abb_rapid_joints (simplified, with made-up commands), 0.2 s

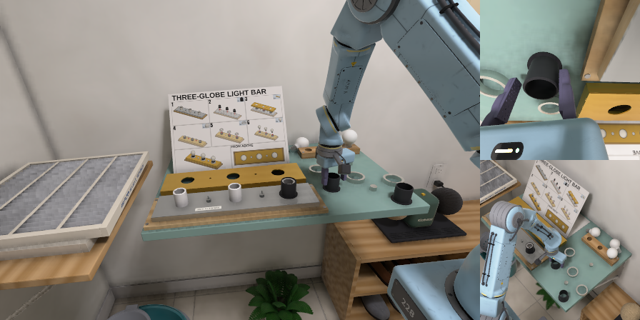R joints 55 38 -23 120 23 32 -35, 193 -417 33, 1 0 -100, 97 26 1, 58. Torso joints 536. Camera 477 218 432, -4 -90 -43, -100 7 -6
MoveAbsJ [55.1,37.9,-22.5,119.8,22.9,32.3,-34.6], v10, fine, tool0;
g_MoveTo 58.3;
Set_torso [536.4];

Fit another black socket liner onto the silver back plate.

MoveAbsJ [55.3,38.4,-22.4,120.0,23.3,31.3,-34.6], v30, fine, tool0;
g_MoveTo 47.3;
